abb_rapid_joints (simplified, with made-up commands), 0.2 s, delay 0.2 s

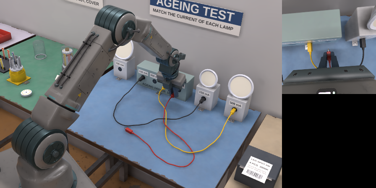R joints -13 46 2 87 0 27 -6, 697 166 59, 33 11 -94, 34 -94 1, 12. Torso joints 487. Base. Camera -138 -690 843, 51 66 -55, 80 -60 2
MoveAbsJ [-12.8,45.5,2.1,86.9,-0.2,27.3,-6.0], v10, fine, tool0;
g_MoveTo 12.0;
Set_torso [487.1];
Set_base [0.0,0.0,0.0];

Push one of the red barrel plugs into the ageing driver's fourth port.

MoveAbsJ [-13.1,47.7,2.0,82.5,-0.2,29.5,-5.7], v100, fine, tool0;
g_MoveTo 0.0;
Set_base [0.1,0.0,0.0];
